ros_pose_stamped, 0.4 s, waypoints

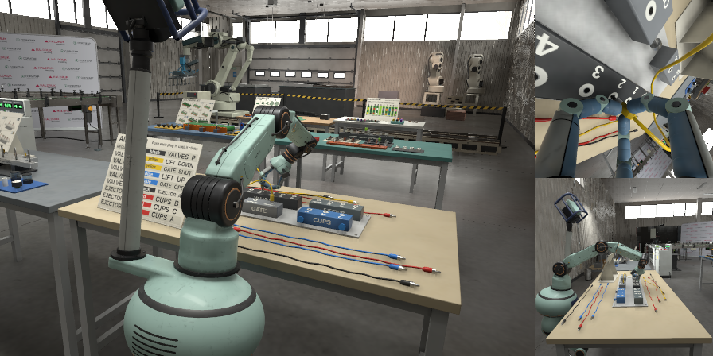R 577 144 81, -22 62 -75, -7 76 65, 11, tips 0 -12 131, 12 6 133, -13 8 132. Base. Camera -807 -483 510, 89 39 -25, 41 -91 3
pose: {position: {x: 0.5771, y: 0.1445, z: 0.0815}, orientation: {x: 0.069, y: -0.933, z: -0.340, w: 0.094}}
gripper: {position: 0.0115}
thumb: {thumb_x: 0.0000, thumb_y: -0.0117, thumb_z: 0.1311}
index: {index_x: 0.0124, index_y: 0.0064, index_z: 0.1325}
middle: {middle_x: -0.0134, middle_y: 0.0078, middle_z: 0.1322}
base: {forward: 0.0000, left: 0.0000, turn_left: 0.000}

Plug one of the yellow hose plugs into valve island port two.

pose: {position: {x: 0.5767, y: 0.1435, z: 0.0751}, orientation: {x: 0.071, y: -0.934, z: -0.338, w: 0.094}}
gripper: {position: 0.0000}
thumb: {thumb_x: 0.0000, thumb_y: -0.0102, thumb_z: 0.1304}
index: {index_x: -0.0015, index_y: 0.0043, index_z: 0.1236}
middle: {middle_x: 0.0000, middle_y: 0.0025, middle_z: 0.1224}
base: {forward: -0.0010, left: 0.0010, turn_left: 0.000}
